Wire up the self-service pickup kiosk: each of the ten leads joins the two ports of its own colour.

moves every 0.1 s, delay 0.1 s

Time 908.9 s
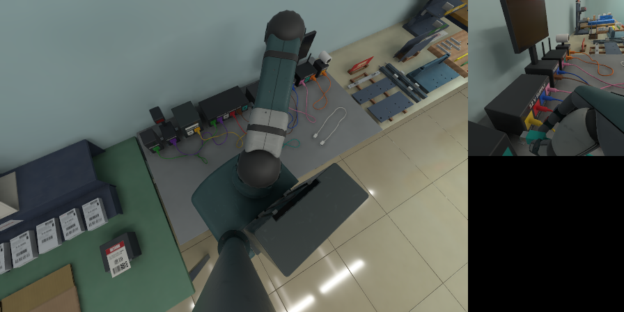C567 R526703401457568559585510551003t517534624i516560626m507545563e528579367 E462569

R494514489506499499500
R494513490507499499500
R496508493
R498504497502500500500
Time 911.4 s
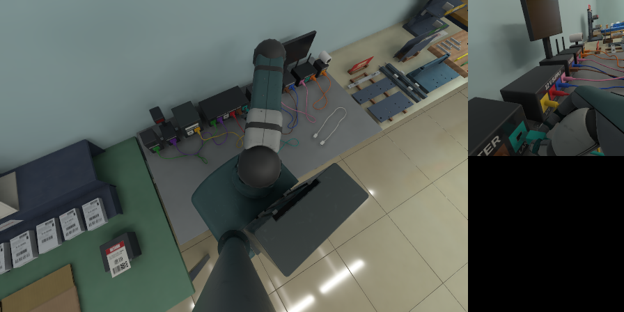C567 R518716405454560565581499559003t517535624i516559625m507545563e523601374 E462569

R498499503
R498499502
hold
R500500501
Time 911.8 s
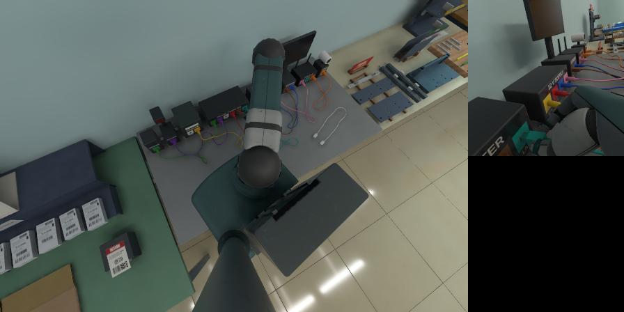C567 R517716406453560564581499559003t516535624i516559625m507545563e522601374 E462569

R501501501
R500501501
R499500501
R498500502500499500500
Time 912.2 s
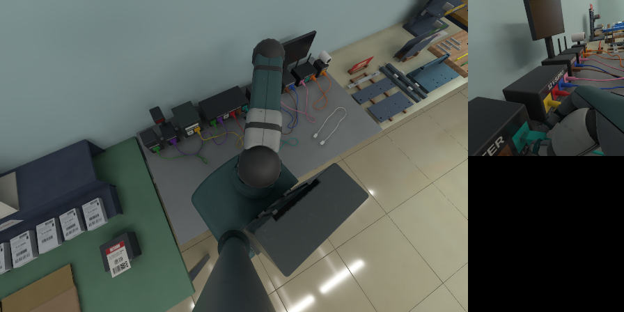C567 R517716407453560564580499559003t516535624i516559625m507545563e522601374 E462569

R498500503
hold
Rt502518493i503482493
Rt503521492i504479492
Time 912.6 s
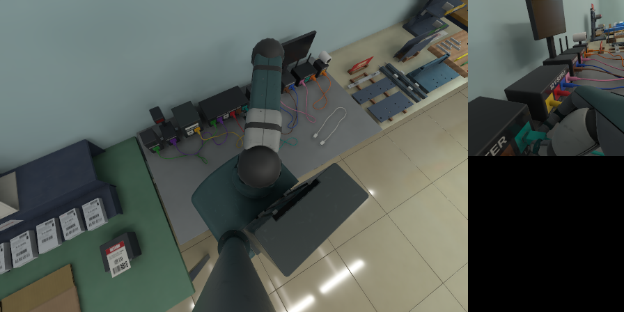C567 R516716407453560564580499560003t516535624i516559625m507545563e521601374 E462569

Rt503524490i504476489
Rt504528487i505471486
R499500502t503531486i504468483
R498500502
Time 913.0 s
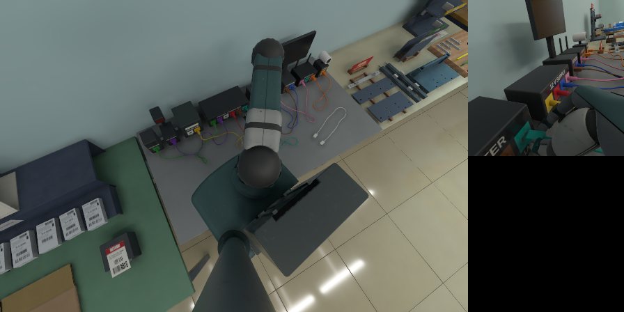C567 R516716407453561564580499560002t517535624i519559625m507545563e521601374 E462569

R498500502
R497501502500499500500t505531485i506469484
R496501504
R496501506500499500500
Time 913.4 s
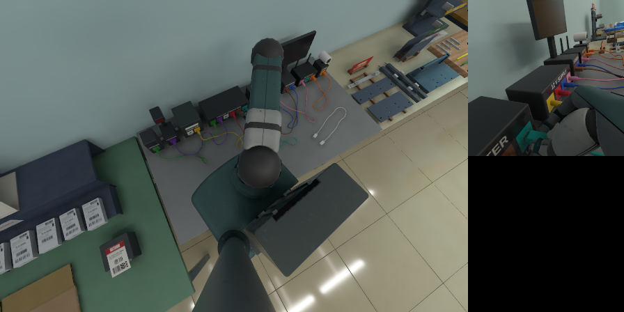C567 R515716408452560564580499560002t516535624i516559625m507545563e521601374 E462569

R496500507500499500500
R495500507
R496500507500499500500
R496501507
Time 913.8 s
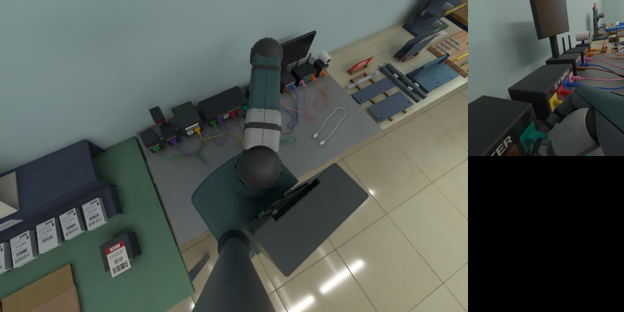C567 R514716409452561563579499561002t517535624i516558625m507545563e520601374 E462569

hold
hold
hold
R499500501
R501500497t503525490i504477490
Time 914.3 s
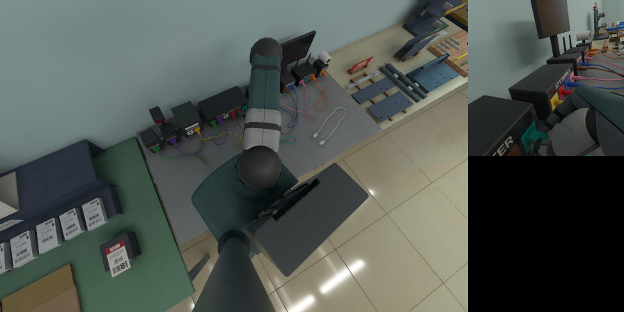C567 R514716409452561563579500561002t516535624i516558625m507545563e520600375 E462569

R501501498500500500500t501509497i501492497
Rt499499500i499501500
R499500500t499497500i499503500
R499500500500500500500t499496500i500504500
